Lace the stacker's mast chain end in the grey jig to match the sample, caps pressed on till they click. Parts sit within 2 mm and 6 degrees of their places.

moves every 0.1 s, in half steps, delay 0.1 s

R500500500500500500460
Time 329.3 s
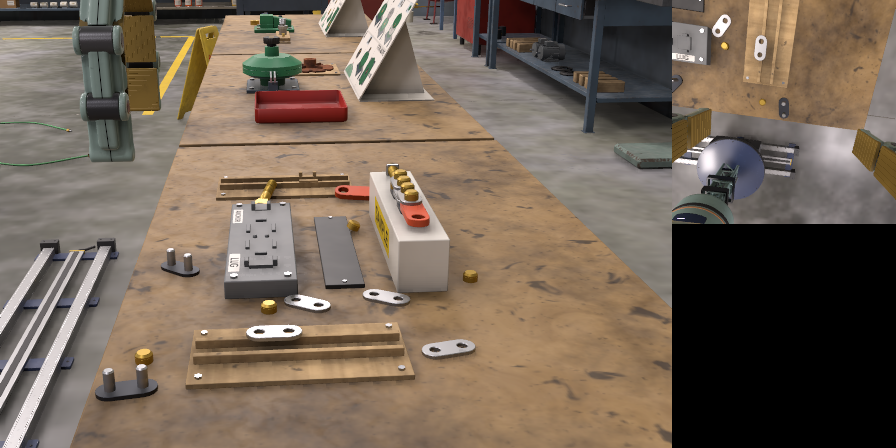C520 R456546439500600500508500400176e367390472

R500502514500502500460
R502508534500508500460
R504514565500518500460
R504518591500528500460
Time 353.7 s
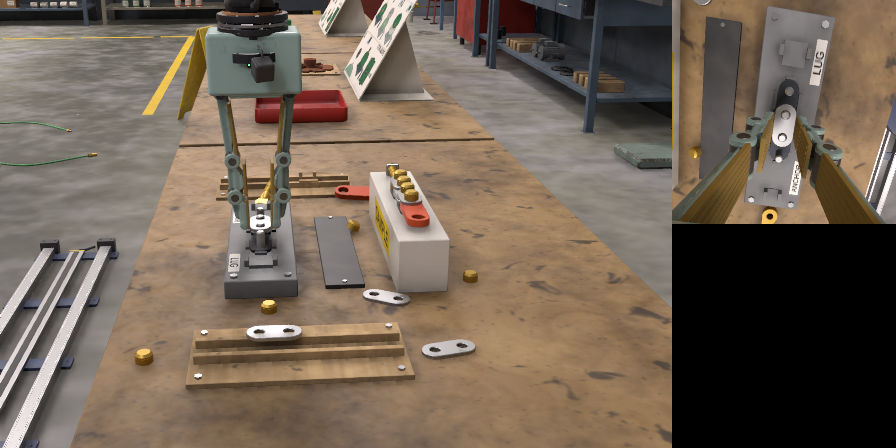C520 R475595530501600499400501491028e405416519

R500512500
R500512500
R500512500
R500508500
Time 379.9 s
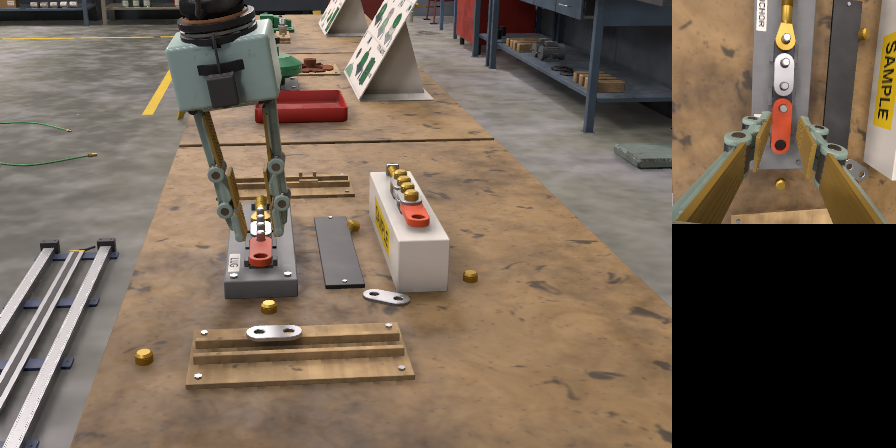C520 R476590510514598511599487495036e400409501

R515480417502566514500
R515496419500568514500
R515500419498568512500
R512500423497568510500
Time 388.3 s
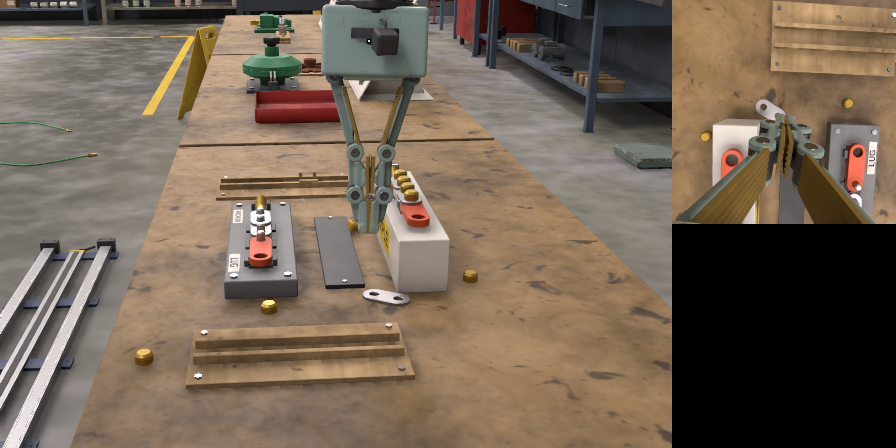C520 R513586493498599484400498502000e419430504

R521570479491502495500
R505550493493500495500
R500524502
R500510502
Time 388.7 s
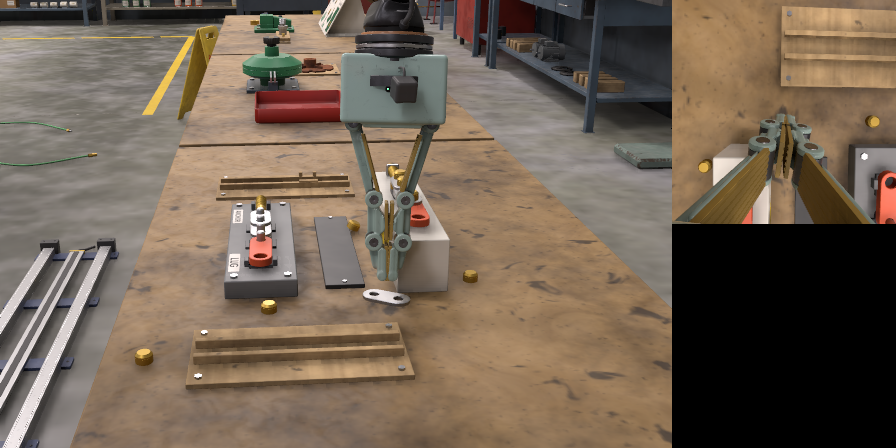C520 R517598489498598480400499504000e427440503

hold
hold
R500516500
R498530500
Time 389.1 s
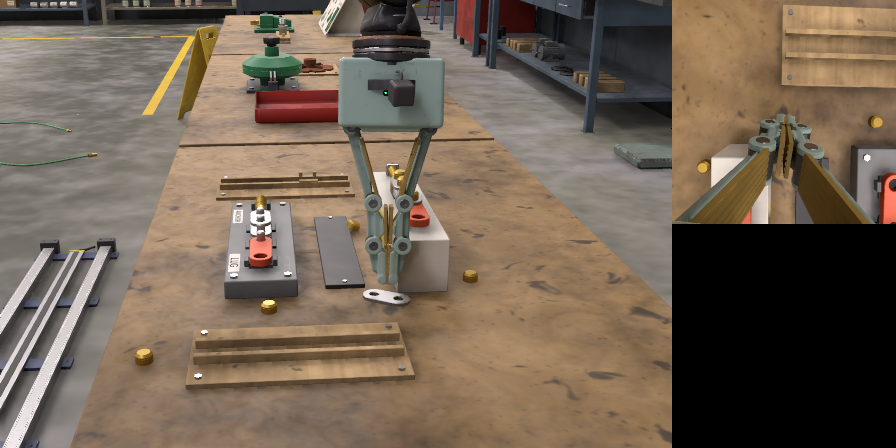C520 R517599489499598479400500504000e427440504

R500532500
R500522500
R500510500
R500508500
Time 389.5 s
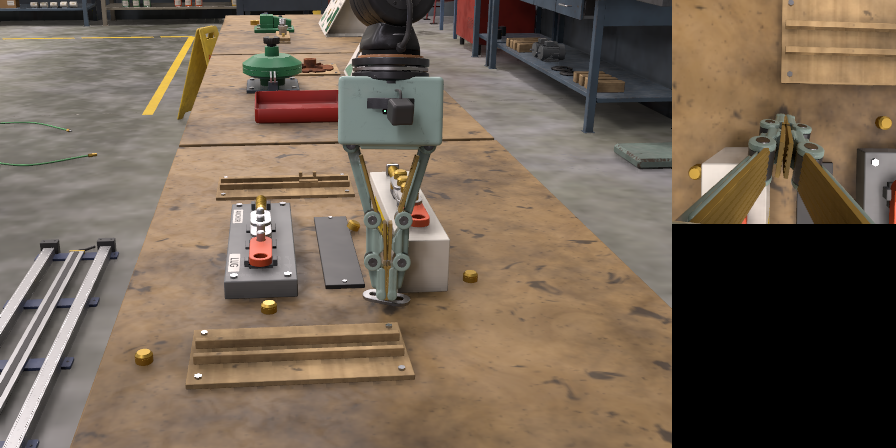C520 R516604489499598479400500504000e429443504

R496504499
R490504499
R482504496
R478504495
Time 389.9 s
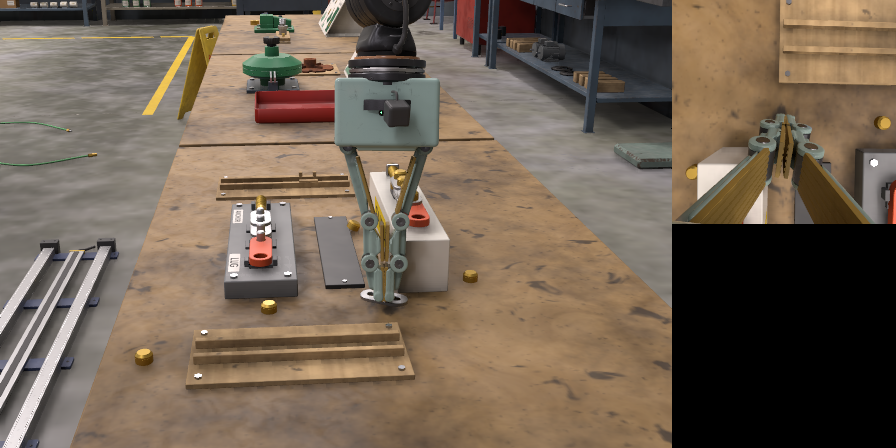C520 R515604489499598479400500504000e428443504

R474504495
R472504494
R474504495
R480504495
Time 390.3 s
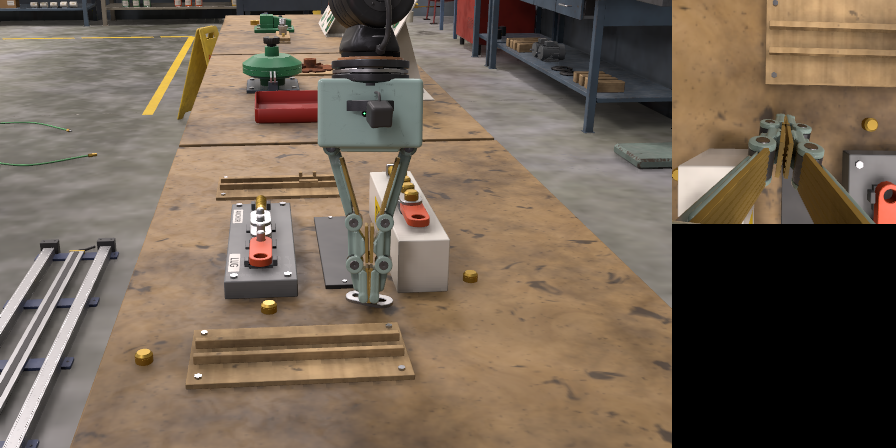C520 R510604488500598479400501504000e426439503

R490498499
R496492499500500502540
R500478500500500500540
R500466500500500500540
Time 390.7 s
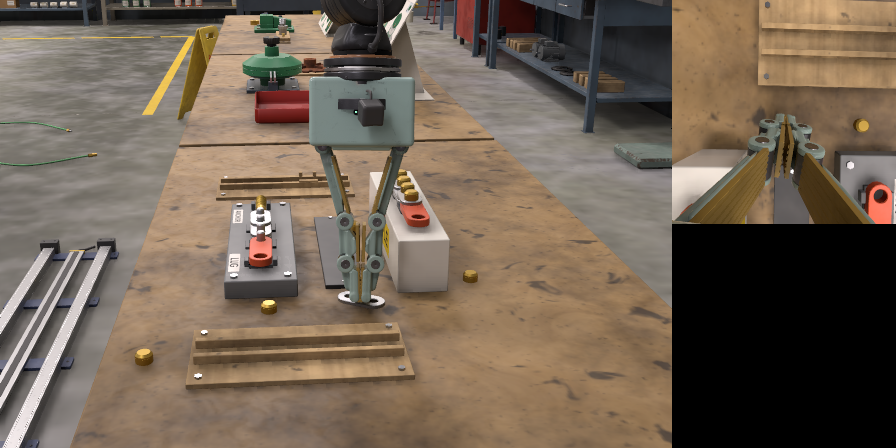C520 R508603487499598479400500504004e425438503

R500462500500500500532
R500468500
R500482500
hold
